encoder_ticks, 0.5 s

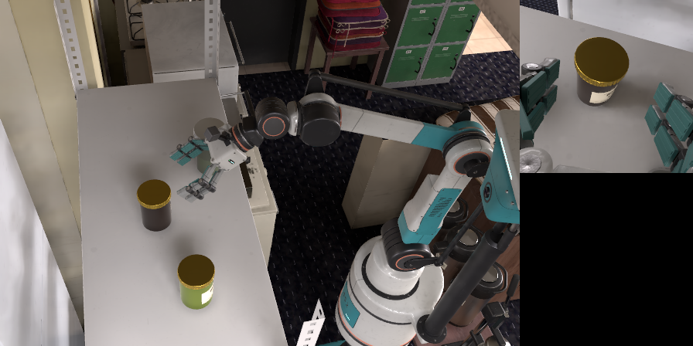R joints 11 -4 76 15 39 162, 667 -84 504, 79 0 -61, 0 -100 0, 101. Torso joints 477. Camera 772 734 1502, -22 -61 -76, -97 25 8
2176,1999,2911,2214,2489,3887,101,477

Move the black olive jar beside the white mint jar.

2172,2000,2921,2222,2490,3881,101,477
